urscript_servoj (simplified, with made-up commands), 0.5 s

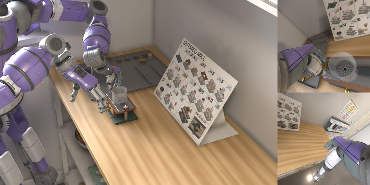R joints 89 50 -61 124 -122 96 -116, 458 -155 315, 0 0 -100, 100 0 0, 96, tips 15 -12 123, 21 106 124, 4 106 125, -13 107 122. L joints 77 58 -95 125 44 -109 149, 347 285 90, 1 0 -100, -19 -98 0, 22, tips 15 -28 125, 24 -65 126, 6 -66 126, -10 -40 66. Torso joints 516. Base. Camera 1050 -1220 1120, -31 79 -54, 93 36 0
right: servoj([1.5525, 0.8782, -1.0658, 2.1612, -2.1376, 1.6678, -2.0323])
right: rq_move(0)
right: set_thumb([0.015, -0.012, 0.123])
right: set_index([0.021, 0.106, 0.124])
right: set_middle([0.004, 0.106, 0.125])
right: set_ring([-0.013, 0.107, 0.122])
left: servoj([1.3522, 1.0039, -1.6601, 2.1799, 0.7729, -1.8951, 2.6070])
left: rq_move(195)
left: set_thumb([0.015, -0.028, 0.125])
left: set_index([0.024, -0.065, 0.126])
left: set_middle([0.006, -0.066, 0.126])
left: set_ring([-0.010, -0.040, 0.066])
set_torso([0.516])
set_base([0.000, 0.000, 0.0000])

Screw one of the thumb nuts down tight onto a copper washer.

right: servoj([1.5527, 0.8781, -1.0654, 2.1621, -2.1370, 1.6678, -2.0314])
left: servoj([1.3615, 1.0698, -1.7142, 2.2592, 0.6274, -1.7957, 2.4124])
left: rq_move(247)
left: set_thumb([0.018, -0.057, 0.113])
left: set_index([0.022, -0.051, 0.121])
left: set_middle([0.005, -0.052, 0.120])
left: set_ring([-0.010, -0.040, 0.062])
